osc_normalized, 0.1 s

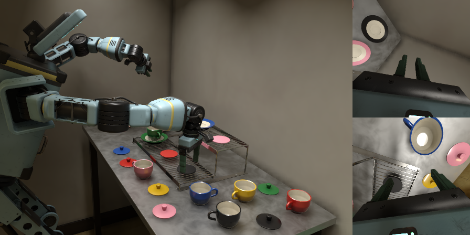R 564 -488 115, -1 -1 -100, -85 -53 1, 100. L 722 264 330, 60 50 -62, 48 40 78, 23. Base. Camera -9 -1395 666, 46 83 -32, 88 -48 3

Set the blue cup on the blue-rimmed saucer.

[-0.021, -0.133, -0.015, 0.005, -0.001, 0.031, -0.81, 0.000, 0.000, 0.000, 0.000, 0.000, 0.000, 0.58, 0.000, 0.000, 0.000]
